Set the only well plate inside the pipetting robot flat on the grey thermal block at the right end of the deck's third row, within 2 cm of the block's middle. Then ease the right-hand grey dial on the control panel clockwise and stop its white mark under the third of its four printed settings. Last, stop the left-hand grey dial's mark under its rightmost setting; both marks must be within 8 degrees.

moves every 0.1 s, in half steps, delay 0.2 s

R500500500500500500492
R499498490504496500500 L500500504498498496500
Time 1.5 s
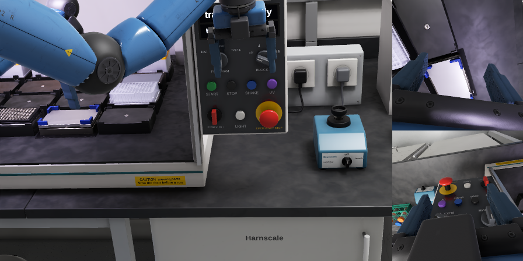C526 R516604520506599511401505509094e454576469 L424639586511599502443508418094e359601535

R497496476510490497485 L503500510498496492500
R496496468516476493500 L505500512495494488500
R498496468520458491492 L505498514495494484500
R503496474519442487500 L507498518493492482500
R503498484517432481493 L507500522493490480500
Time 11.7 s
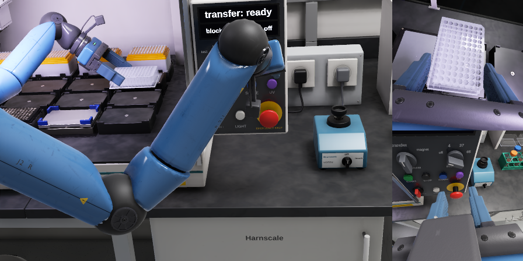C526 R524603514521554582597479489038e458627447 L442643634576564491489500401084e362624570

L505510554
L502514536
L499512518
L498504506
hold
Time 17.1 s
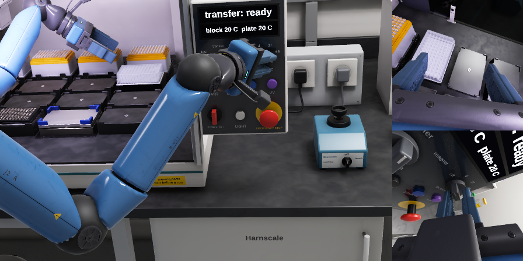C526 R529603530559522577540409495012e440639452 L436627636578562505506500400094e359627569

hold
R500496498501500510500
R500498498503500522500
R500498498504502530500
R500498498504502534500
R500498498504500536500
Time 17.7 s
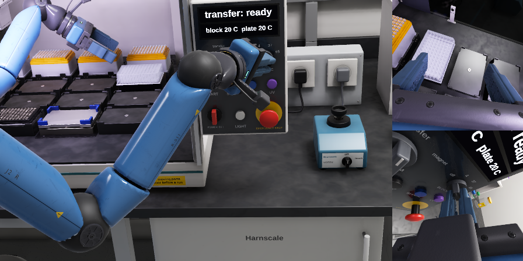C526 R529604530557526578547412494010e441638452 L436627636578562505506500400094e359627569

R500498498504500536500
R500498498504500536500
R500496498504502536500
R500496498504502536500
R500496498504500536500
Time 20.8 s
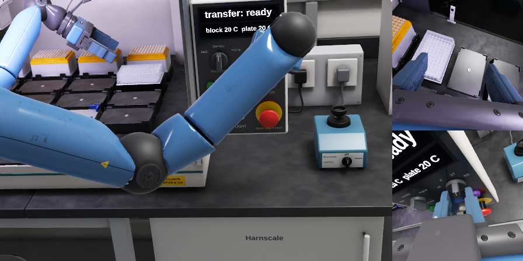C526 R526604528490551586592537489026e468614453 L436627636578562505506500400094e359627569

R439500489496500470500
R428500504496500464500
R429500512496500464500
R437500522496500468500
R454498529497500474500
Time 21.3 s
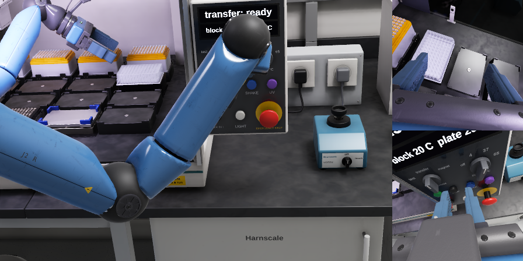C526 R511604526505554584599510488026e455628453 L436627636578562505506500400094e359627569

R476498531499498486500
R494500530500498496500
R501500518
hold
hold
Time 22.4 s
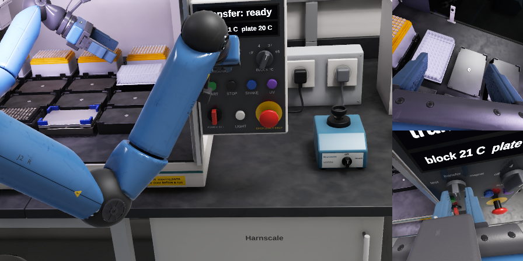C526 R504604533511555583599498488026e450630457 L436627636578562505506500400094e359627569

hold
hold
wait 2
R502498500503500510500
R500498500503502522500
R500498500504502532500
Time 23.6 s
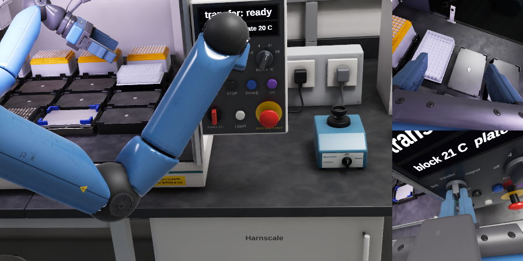C526 R504604533494552585595530489010e454627456 L436627636578562505506500400094e359627569

R500498500504500538500
R500498500504502538500
R500496500504502536500
R500496500504500534500
R500496500504500528500
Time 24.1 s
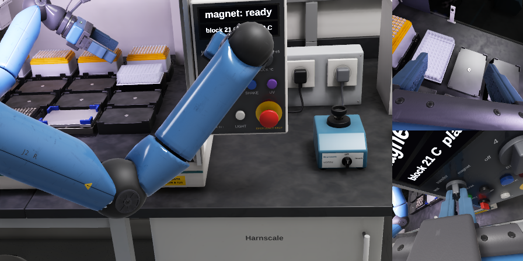C526 R503604533475542587577564491010e458625454 L436627636578562505506500400094e359627569

R500498500503502522500
R500498500
R500498500500500504500
hold
hold
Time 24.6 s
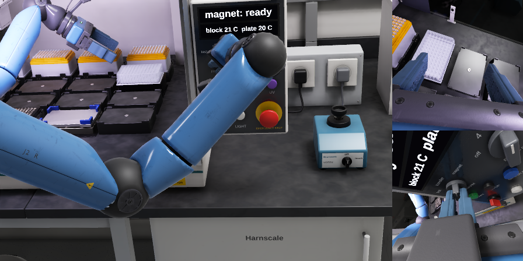C526 R503604533469536588565575492010e459624454 L436627636578562505506500400094e359627569

R500498500500500500516
hold
hold
hold
R500500496500500500516
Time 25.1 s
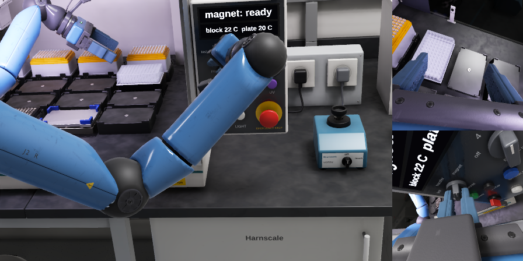C526 R503603533469536588565576492026e459624454 L436627636578562505506500400094e359627569

R497500474
R495500450500500496531
R500500430499500488500
R508500421497500482538
R510502427497500482500
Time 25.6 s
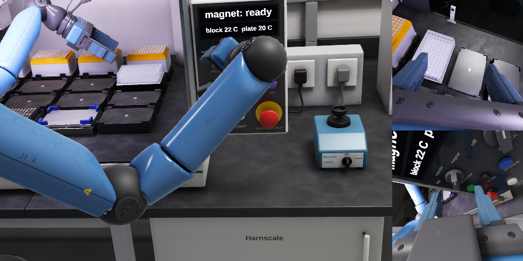C526 R503604526470537588567574492063e459626451 L436627636578562505506500400094e359627569

R509502443499500484500
R504502470499500490500
hold
hold
hold
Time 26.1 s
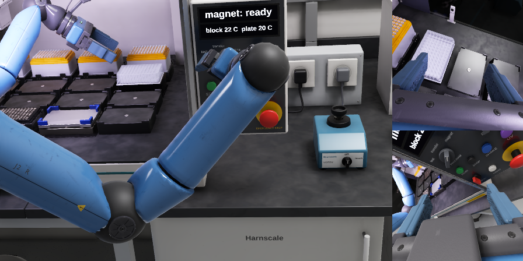C526 R505604511475542588576564491094e458628443 L436627636578562505506500400094e359627569

hold
hold
hold
hold
hold
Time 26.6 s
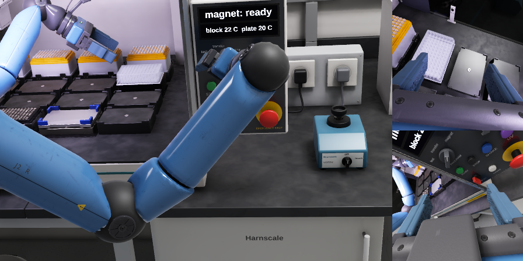C526 R505604512475542587576564491094e458628443 L436627636578562505506500400094e359627569

hold
hold
hold
hold
hold
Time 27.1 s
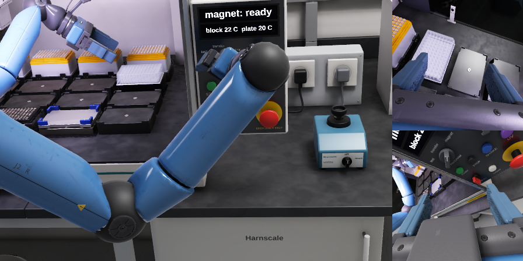C526 R505604512475542587576564491094e458628443 L436627636578562505506500400094e359627569

done
